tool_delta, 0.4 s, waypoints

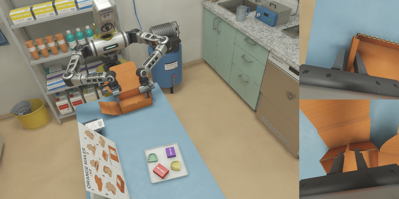R -354 1089 1252, 0 100 0, -33 0 94, 28. L -129 1140 1297, 17 96 -23, -93 8 -36, 23. Base. Camera 1165, -8 66 75, 99 11 0

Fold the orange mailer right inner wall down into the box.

R502499511500501500501 L497498509500513499505 B500500500
